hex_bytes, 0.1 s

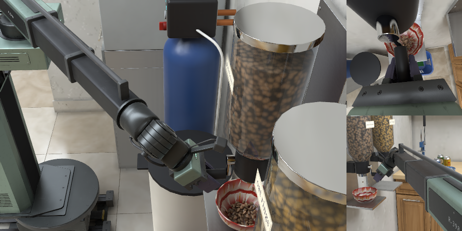R 88 736 633, 66 75 3, 4 0 -100, 24. Base. Camera 1836, 0 65 76, 100 0 0

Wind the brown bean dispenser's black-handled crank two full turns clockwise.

800800800800800800CC6800800800
